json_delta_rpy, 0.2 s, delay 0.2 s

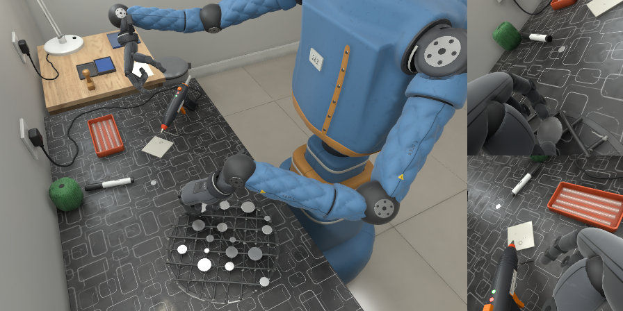R 557 -346 141, -61 53 -59, 78 29 -56, 50, tips 17 1 124, 28 91 125, 6 44 75, -13 40 66. L 588 113 29, 0 0 -100, -82 58 0, 16, tips 17 -23 108, 26 -67 109, 6 -45 65, -13 -42 58. Camera 724 588 749, -30 -62 -73, -90 44 0

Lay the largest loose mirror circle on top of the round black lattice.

{"left": {"position": {"x": -0.4, "y": -0.2, "z": -3.9}, "grip": 0.01}}
